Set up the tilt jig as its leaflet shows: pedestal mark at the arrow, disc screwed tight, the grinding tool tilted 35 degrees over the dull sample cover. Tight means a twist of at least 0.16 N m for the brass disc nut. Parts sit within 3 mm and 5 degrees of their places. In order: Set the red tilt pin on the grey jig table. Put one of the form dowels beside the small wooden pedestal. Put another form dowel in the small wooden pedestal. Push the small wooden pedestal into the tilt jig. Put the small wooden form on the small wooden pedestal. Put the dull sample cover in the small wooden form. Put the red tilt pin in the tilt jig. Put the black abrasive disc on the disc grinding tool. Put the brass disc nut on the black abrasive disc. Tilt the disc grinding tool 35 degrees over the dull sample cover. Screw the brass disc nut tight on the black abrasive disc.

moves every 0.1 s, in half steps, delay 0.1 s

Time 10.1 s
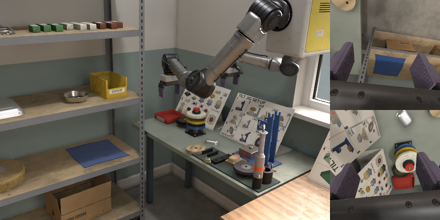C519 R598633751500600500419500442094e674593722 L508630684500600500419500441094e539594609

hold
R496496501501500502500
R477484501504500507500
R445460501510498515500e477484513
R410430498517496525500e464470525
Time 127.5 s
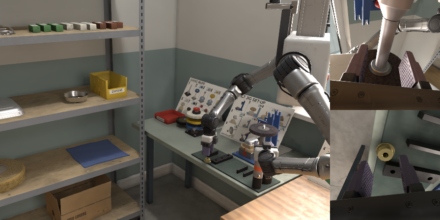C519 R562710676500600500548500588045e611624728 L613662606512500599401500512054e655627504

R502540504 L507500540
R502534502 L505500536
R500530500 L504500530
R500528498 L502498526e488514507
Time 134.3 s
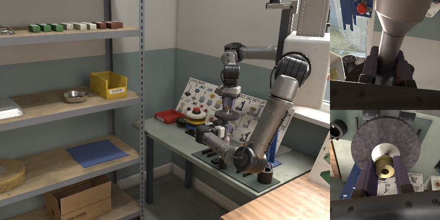C519 R581637659500600500416500554028e598581738 L584662661576500565435501576024e587658559

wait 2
R498500502
R498502502498502500500
R498502502
R498502502
R498506500
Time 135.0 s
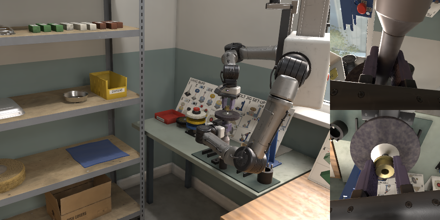C519 R581637659500600499416501555028e599581739 L584662661576500565435501576024e587658559

R500510500
R502512500
R500512500
R500510500
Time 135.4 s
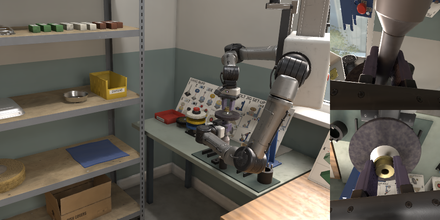C519 R581640659500600499416501555028e599583738 L584662661576500565435501576024e587658559

R498510500
R500512502
R500512502
R500500500 L500496500500500500500
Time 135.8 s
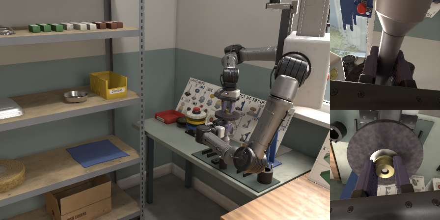C519 R580642659500600499416501555028e599584738 L584662661576500565435501576024e587658560

hold
hold
hold
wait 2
R500500502500544498505
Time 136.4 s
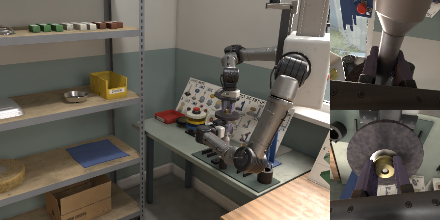C519 R581642659500600499416500555028e599584738 L584662661576500565435501576024e587658559

R500500502500588498500
R500500502500606498500
R498500500500608498500
R498500500500610498500 L498496500
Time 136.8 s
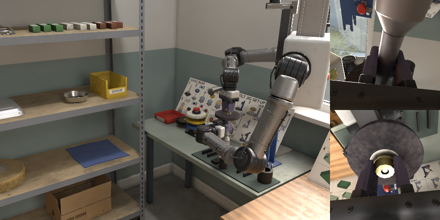C519 R581642659500600499471501596028e600589739 L584662661576500565435501576024e587658560

R498500500500610498500
R500500500500608498500
R500500500500610498500
R500500500500610498500
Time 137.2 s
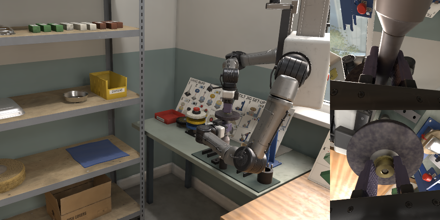C519 R581642659500600499548501588028e602595738 L584662661576500565435501576024e587658560

R498500500500610498500
R498500500500608498500
R498500500500610498500
R500500500502610500500
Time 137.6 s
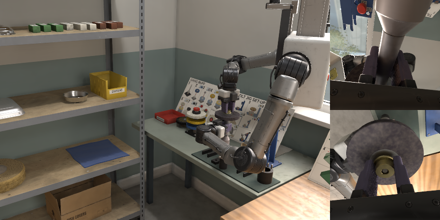C519 R580642659500600499596500528028e604601738 L584662661576500565435501576024e587658560

R500500500502610498500
R498500500500608498500
R498500500500608498500e508524495
R498500500500608500500e502504500
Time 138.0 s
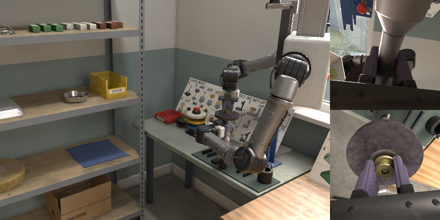C519 R581642659500600499588499452028e605607736 L584662661576500565435501576024e587658560

R498500500500610500500e502504500
R498500500500610500500e498494502
R498500500500610500500e500498502
R498500500500608500500e502506500
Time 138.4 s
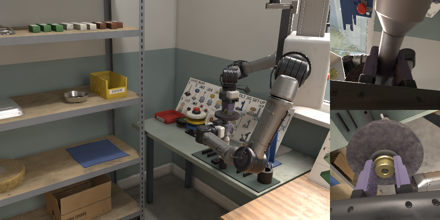C519 R580642659500600499527499404028e605606736 L583662661576500565435501576024e587658560

R500500502500610500500e502500502
R500500500500610500500e502504502
R498500502500610500500e500494504
R498500500500610498500e500500502
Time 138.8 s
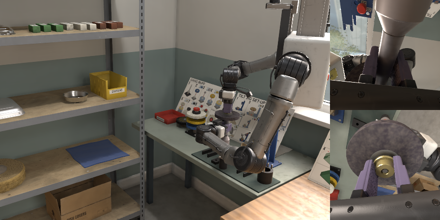C519 R581642659500600499450500413028e605607736 L584662661576500565435501576024e587658560

R498500500500608500510
R500500500500608500507
R500500500500594500500
R500500502500522500500e502502500
